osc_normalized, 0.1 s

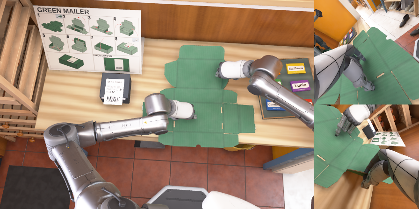R 674 -90 105, 37 1 -93, 0 100 1, 0, tips 17 34 122, 21 50 121, 7 47 71, -11 45 63. L 505 69 17, 15 0 -99, -8 100 -1, 58, tips 10 1 134, 14 -101 136, 7 -47 79, -11 -44 70. Base. Camera 128 144 1246, 33 3 -94, 7 -100 -1

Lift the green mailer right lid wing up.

[-0.090, 0.000, 0.050, 0.003, -0.030, 0.006, 1.00, 0.000, 0.000, 0.000, 0.000, 0.000, 0.000, 0.000, 0.000, 0.000, 0.000, 0.000, 0.000, -0.002, 0.001, -0.003, 0.004, -0.059, -0.001, -0.17, 0.000, 0.000, 0.000, 0.000, 0.000, 0.000, 0.000, 0.000, 0.000, 0.000, 0.000, 0.000, 0.000, 0.000, 0.000]
